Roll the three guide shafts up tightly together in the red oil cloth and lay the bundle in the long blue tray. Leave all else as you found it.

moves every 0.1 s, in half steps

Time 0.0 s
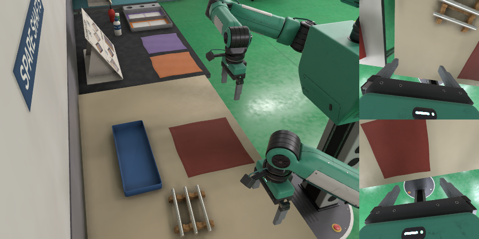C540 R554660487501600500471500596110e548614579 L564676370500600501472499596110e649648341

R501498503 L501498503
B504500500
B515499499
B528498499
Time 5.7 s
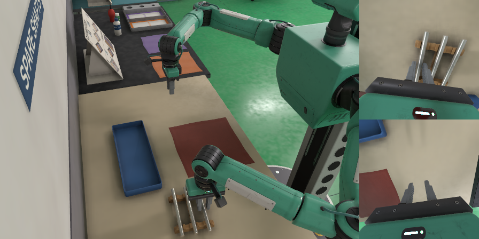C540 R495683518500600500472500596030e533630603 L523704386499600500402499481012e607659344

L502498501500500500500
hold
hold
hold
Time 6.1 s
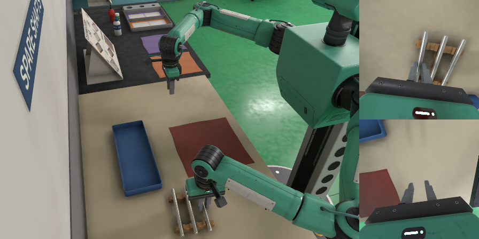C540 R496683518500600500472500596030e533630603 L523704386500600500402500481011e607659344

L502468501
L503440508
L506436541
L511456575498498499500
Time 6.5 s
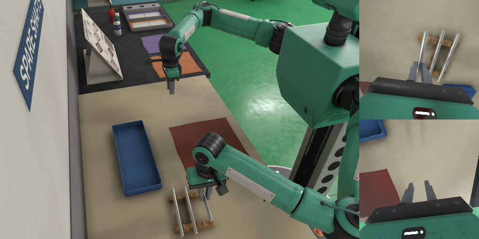C540 R496683518500600500472500596030e533630603 L524695391500600500402500481011e605656344

L513478598498496499500
L513494607500496500500e452488528
L514502610e451488531
L515500608502496501500e446498540
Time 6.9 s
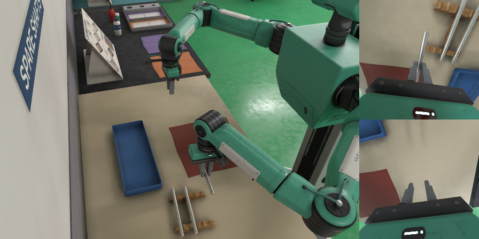C540 R495683518500600500472500596030e533630603 L526694414500600499402500478011e596654350

L517502609502496501500
L515502608502496501500e445496546
L514502610500496500500e441482551
L514500610500496500500e440486557
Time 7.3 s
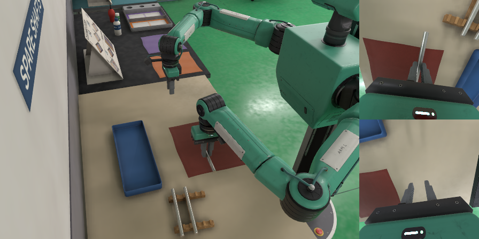C540 R495683518500600500472500596030e533630603 L529694434500600499403500475011e584653360

L514502610500496500500e443506563
L514504606502496501500e448514568
L512522587e459518560
L510542564502498501500
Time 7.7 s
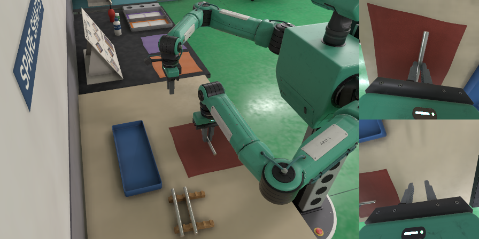C540 R495683518501600500472501596030e533630603 L531698458500600499404500473011e573655373

L508550533
L504544509
L503534499500500500500
L503522499
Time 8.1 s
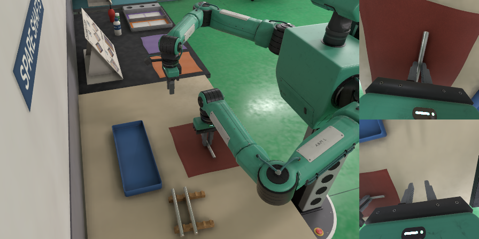C540 R495683518500600500472501596030e533630603 L532707460500600500404500472011e572660376

L503510499
hold
hold
hold
L503498499
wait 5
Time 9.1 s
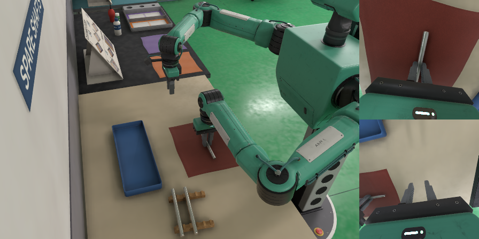C540 R495683518500600500472501596030e533630603 L532708461500600500404500472011e572661376

hold
hold
L503498499500500500514
L503498499500500500506
hold
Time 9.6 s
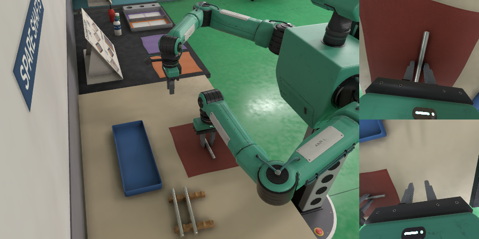C540 R495683518500600500472501596030e533630603 L532708461500600500404500472025e572661376

hold
hold
L503498499500500500497
L503498499500500500491
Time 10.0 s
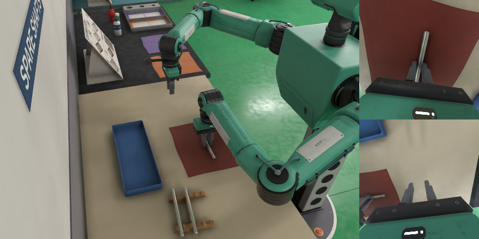C540 R495683518500600500472501596030e533630603 L532708461500600500404500472012e572661376

hold
L501498498500500500505
hold
hold
hold
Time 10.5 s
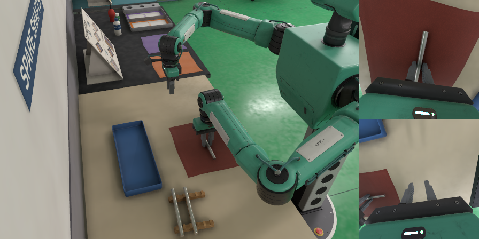C540 R495683518500600500472501596030e533630603 L532708461500600499404500472017e572661377

L503492499
L504470497
L500446491
L494438468502500501500
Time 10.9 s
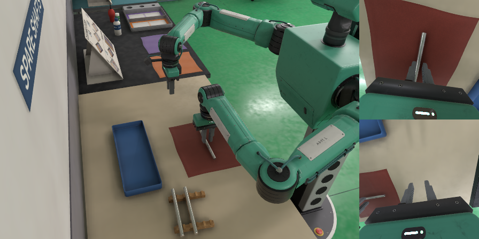C540 R495683518501600500472501596030e533630603 L532702460500600499404500472017e571658376

L489444443
L484468416500502500500
L479488400
L477498394500504500500
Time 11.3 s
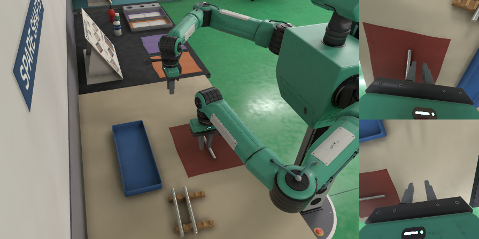C540 R495683518500600500472501596030e533630603 L527694441500600500404500473017e578653366

R503498499 L476498396
L478500397500504500500
L478500397
L476500396500502500500
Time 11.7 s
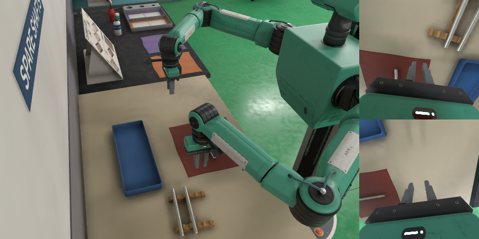C540 R496683518500600500472501596030e533630603 L522695419500600501403500476017e588652355

L476498396500502500500
L476498396498504499500
L478498397
L479498400499502502500
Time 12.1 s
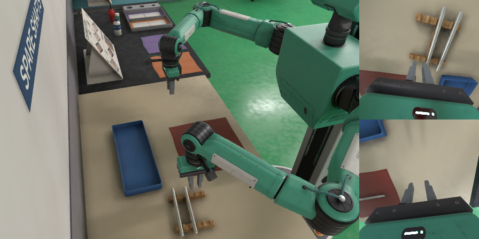C540 R496683518500600500472501596030e533630603 L516695397501600500402501478017e595650349

L479498409499502502500
L486498430
L491498455500502500500
L497498479
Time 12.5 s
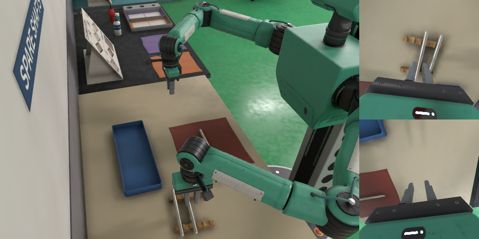C540 R496683518500600500472500596030e533630603 L513695384500600501402500479017e599649347

hold
L502498501
hold
L501504503499500502515
L501526503497504501500
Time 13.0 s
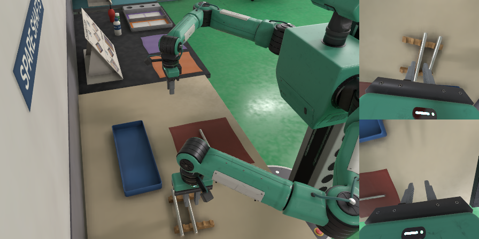C540 R496683518500600500472500596030e533630603 L513695383500600500402500479031e599649346

L500544504498506499500
L499544502500504500500
L500532500
L503516499
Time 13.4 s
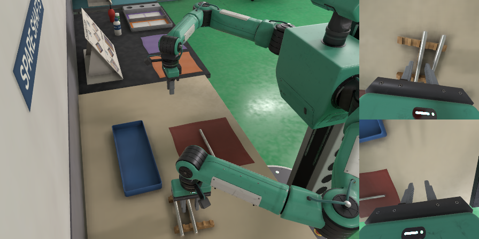C540 R495683518500600500472500596030e533630603 L512704384500600500402500482032e599653347

L504504502
hold
hold
L502498501500500500468
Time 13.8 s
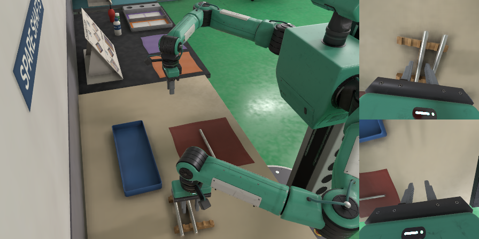C540 R496683518500600500472500596030e533630603 L513704384500600500402500482032e599653347

hold
hold
hold
hold
hold
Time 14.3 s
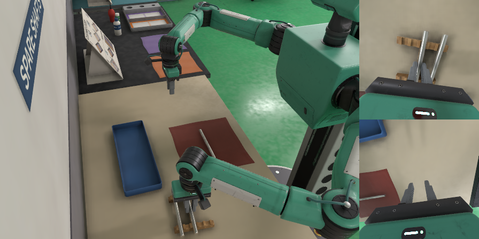C540 R496683518500600500472500596030e533630603 L513705384500600500402500482011e599653347

L503468499
L504440506
L509436536
L515454573500498500500
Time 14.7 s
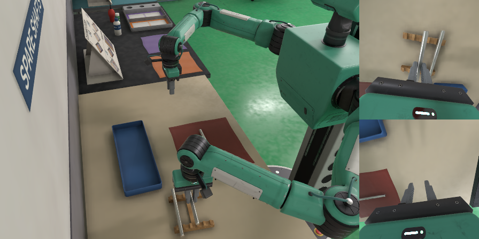C540 R496683518500600500472500596030e533630603 L514695389500600500402500482011e598650347

L518476597500496500500
L519492604500494500500
L519502608
L519502608502496501500
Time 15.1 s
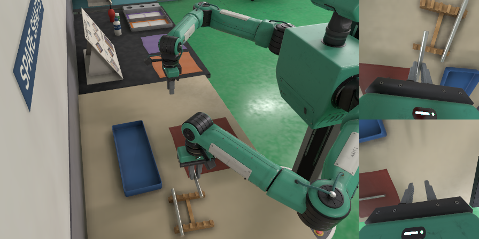C540 R495683518500600500472500596030e533630603 L517694411500600499402500479011e592650352

L519502608502496501500
L520500607500496500500
L520502607500496500500
L520502607500496500500
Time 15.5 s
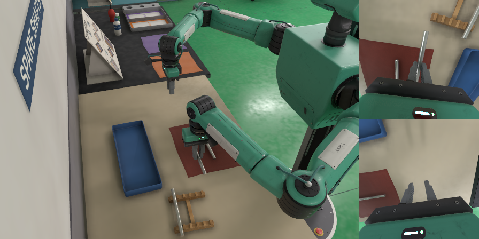C540 R496683518500600500472500596030e533630603 L521694434500600499403499475011e582652361

L522502607502496501500
L521504605502496501500
L518518592500496500500
L514534574500496500500
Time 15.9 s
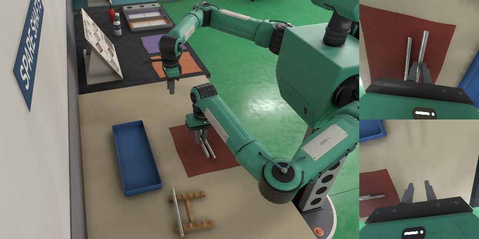C540 R496683518500600500472501596030e533630603 L525697455500600499404500473011e572655374

L508546542
L504548513
L504538497
L504524497
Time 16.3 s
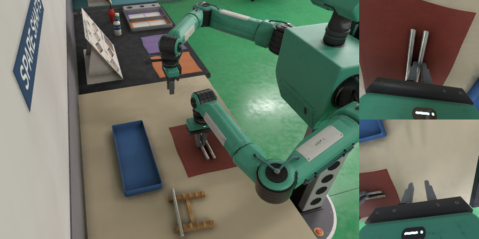C540 R495683518500600500472501596030e533630603 L525707458500600500404500472011e571660377

L503510499
hold
hold
hold
L503500499500500500515
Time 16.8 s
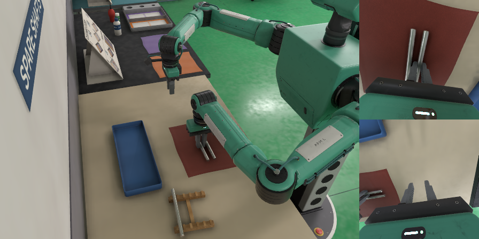C540 R495683518500600500472501596030e533630603 L525708459500600500404500472011e571661377

L503500499500500500506
L503494499
L504468497
L499442493502500501500
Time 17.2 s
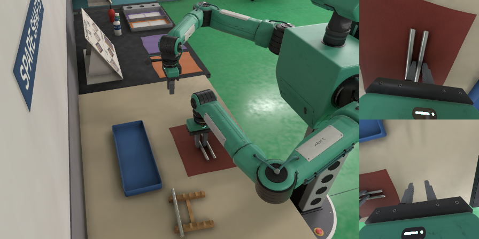C540 R495683518500600500472501596030e533630603 L525707459500600500404500472017e571660377

L493436470
L487446442501502498500
L480468416
L474488401500502500500
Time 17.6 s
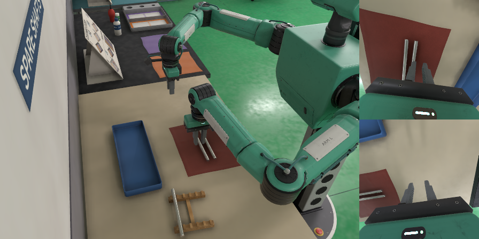C540 R496683518500600499472501596030e533630603 L523695450500600500404500473017e574654371

L472498396500504500500
L473500394500504500500
L472500396
L472500396500502500500
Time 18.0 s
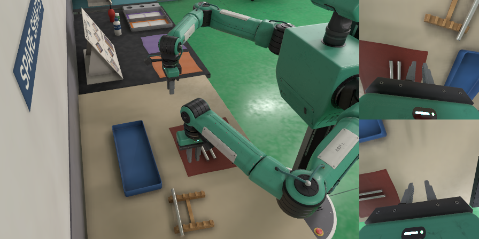C540 R496683518500600500472501596030e533630603 L516695426500600501403501475017e583652361

L472498396500504500500
L472498396499504502500
L472498396
L471498398499502502500
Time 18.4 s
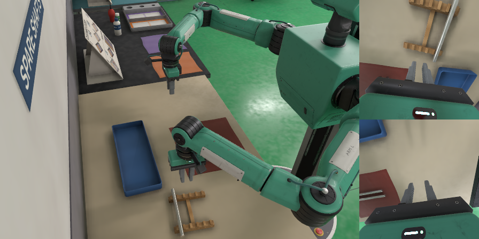C540 R496683518500600500472501596030e533630603 L509695404500600501403500477017e589650354

L472498401498504499500
L474500409
L481500427
L489498452499502502500
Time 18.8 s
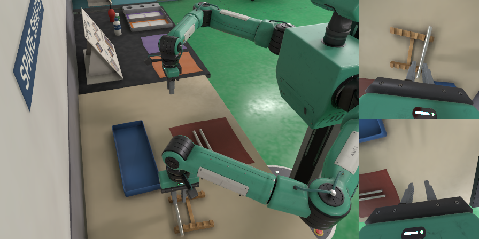C540 R495683518500600500472500596030e533630603 L503695384501600501402501479017e591649352

L496496478
L501498494
hold
hold
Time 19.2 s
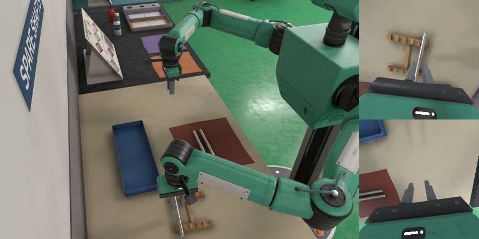C540 R496683518500600500472501596030e533630603 L503695381500600500402500480017e592649352

L503522504500500500515
L502544505500502500500
L503546504
L502532501
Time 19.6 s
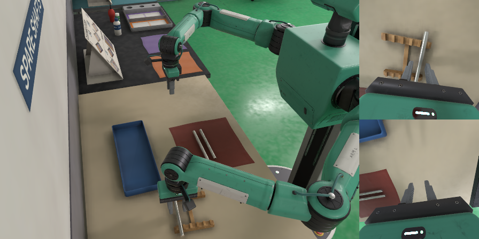C540 R495683518500600500472500596030e533630603 L503703382500600500402500481032e592652352

L503518499
hold
hold
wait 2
L504498502500500500468
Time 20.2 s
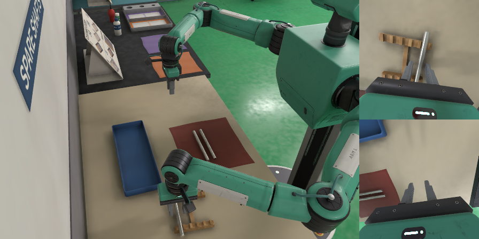C540 R496683518500600500472500596030e533630603 L503705382500600500402500481032e592653352

hold
L502498501
hold
hold
hold
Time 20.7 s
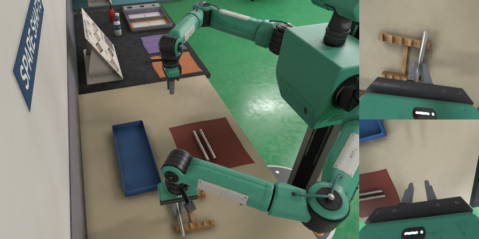C540 R496683518500600500472500596030e533630603 L503705382500600500402500481011e592653352

L502466501
L504438506499500502500
L511436537
L519456573
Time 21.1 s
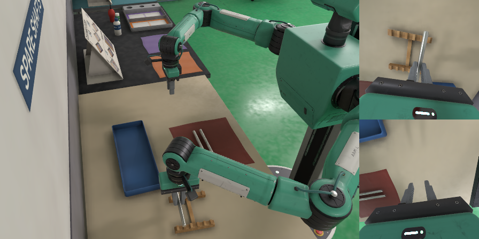C540 R496683518500600500472500596030e533630603 L504695387500600500402499481011e592649352

L523476597500498500500
L524492604500496500500
L525502607500496500500
L526502607500496500500
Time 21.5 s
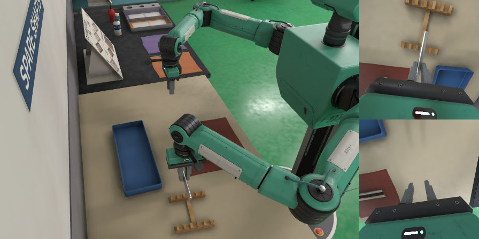C540 R495683518501600500472501596030e533630603 L509694409499600499402499478011e587650356

L526502607500496500500
L525500607502496501500
L525502607503496499500
L525502607501496498500
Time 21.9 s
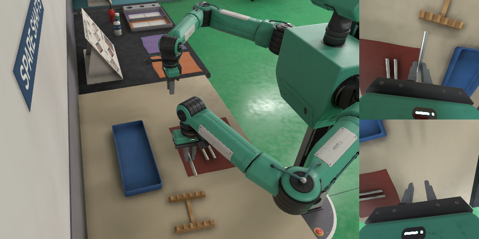C540 R496683518500600500472500596030e533630603 L514694432500600500403500475011e580652364

L526502607500496500500
L525504605500496500500
L523518592500496500500
L518534574
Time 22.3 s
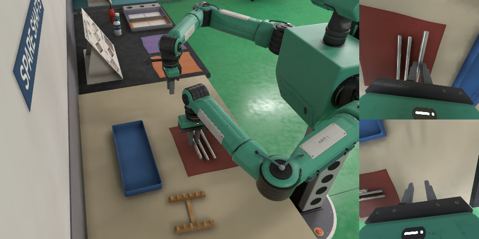C540 R496683518500600500472501596030e533630603 L518698453500600499404500472011e571654375

L512546542
L506548514502500501500
L503538499
L502524496
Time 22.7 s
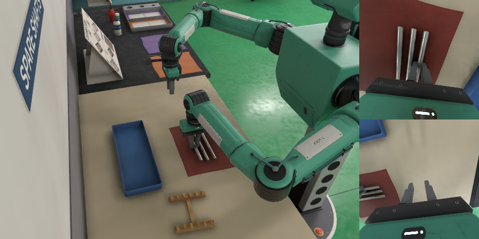C540 R495683518500600500472501596030e533630603 L519707457500600500404500472011e570659378

L501510498
hold
hold
hold
L503500499500500500515
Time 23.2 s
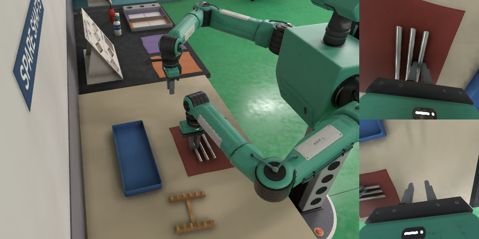C540 R496683518500600500472501596030e533630603 L519708457500600500404500472011e570660378

L503500499500500500506
hold
L503500499500500500497
hold
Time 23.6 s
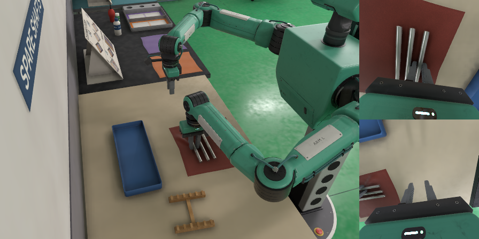C540 R496683518500600500472501596030e533630603 L519708457500600500404500472015e570660379

hold
R502500492 L502484496
R504502479 L502454496500502500500
R504506466 L499444488500516500500
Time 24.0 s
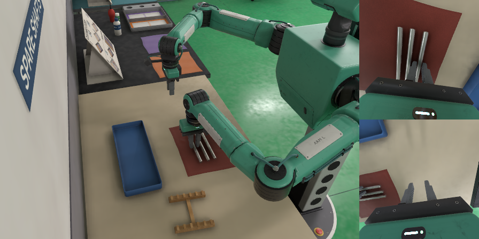C540 R495684517501600500472501596030e532630602 L519704456500600500404500473014e570658378

R504510453 L497458474500540500505
R504514444 L495480462500554500500
R503516437 L493490456500558500497
R503516437501500503500 L493496456500558500500
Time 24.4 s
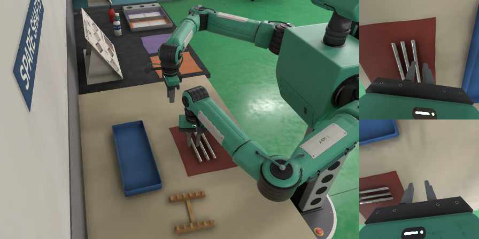C540 R496687506501600500472500596030e527631593 L517698450500600499400500507019e572653374

R505516437 L492498458500560500500
R505516437 L494498459500560500500
R503516437 L494496459500560500500
R503516437e481504441 L494498459500558500500
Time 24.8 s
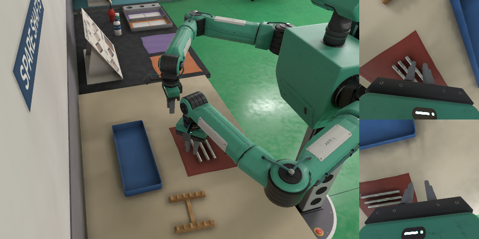C540 R496690494500600500472500596030e523633581 L516698442500600500410500544019e575651369

R504516439 L494498459500558500500
R503520445 L494498459501560498500
R505530455 L494496459500560500500
R504536470 L493500461500558500500
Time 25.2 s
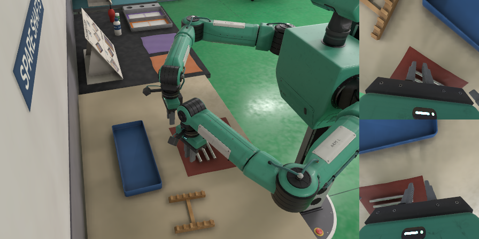C540 R496696481500600500472499596030e520635570 L513698432500600500442500581016e579650364

R503540486 L493504461498558499500
R502538496 L495518470498546499500
R502534501 L498540486500526500500
R501524503 L501542494500510500500
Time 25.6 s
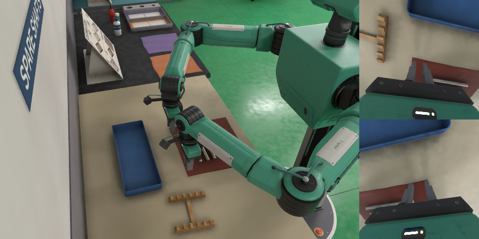C540 R496704479500600500472500596030e519639568 L512702426500600500471500596016e581651362

L502524496
R502500501
hold
hold
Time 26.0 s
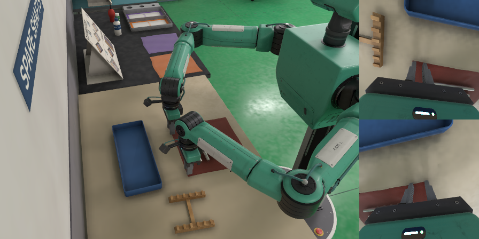C540 R496705479500600500472500596030e519640568 L512706425500600500472500596016e581652362

hold
R502500501 L501498503500500500513
R501508503 L496506507
R501518503 L491514509
R501516503 L494514508
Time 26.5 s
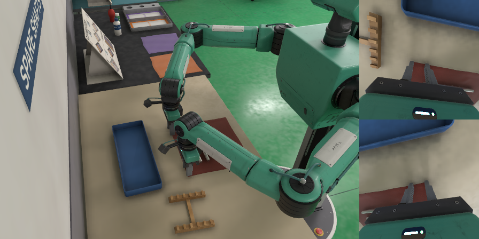C540 R496707479499600500472500596030e519641568 L511707426500600500472500596029e580653363

R501514503501500498500 L498508504
R501510503 L500508500
R501508503
R501506503
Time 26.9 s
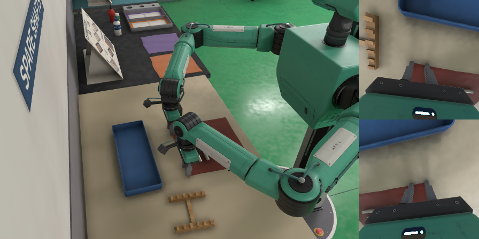C540 R496707479500600500472500596030e519641568 L511708427500600500472500596029e580653364

L500506500
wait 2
R502506501500500500493 L502506501499500502493
R502504496 L500506504
R503504495 L499504506500500500493
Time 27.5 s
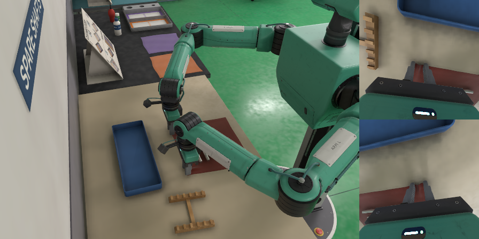C540 R496707479500600500472500596023e519641568 L511708427500600500472500596023e580653364

R504504493502498501493 L498504508500500500493
R504504493 L499504506500500500493
R504504493500500500494 L501504507500500500494
R505504491 L500504509500500500496
